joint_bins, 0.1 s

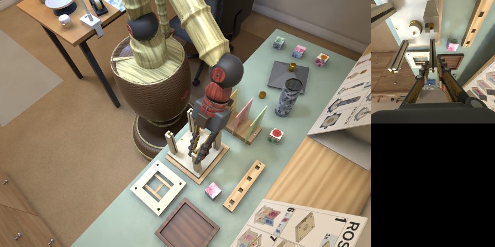R joints 23 2 34 86 -35 54 92, 526 -348 157, -4 -48 -88, 100 -9 0, 19. Torso joints 73. Camera 723 -582 848, -35 38 -86, 82 57 -9

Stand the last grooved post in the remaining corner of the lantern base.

128 128 128 128 128 128 128 19 128
